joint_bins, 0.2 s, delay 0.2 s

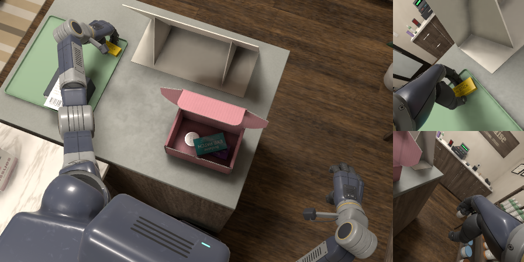R joints 55 15 -26 119 37 -88 -27, 454 -289 1032, 24 6 -97, 94 24 24, 60, tips 15 9 124, 21 84 125, 4 84 125, -12 85 122, -27 87 109. L joints 45 64 -16 19 44 -58 -55, 607 564 904, 0 0 -100, -100 8 0, 29, tips 15 -22 125, 24 -66 125, 6 -66 125, -10 -40 62, -21 -39 56. Torso joints 663. Base. Camera 80 -52 2096, 30 15 -94, 46 -89 0

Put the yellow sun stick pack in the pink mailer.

128 128 128 128 128 128 128 160 128 128 128 128 128 128 128 128 128 128 128 128 128 128 128 132 121 125 153 123 114 141 38 128 128 128 128 128 128 128 128 128 128 128 127 128 128 127 128 128 128 128
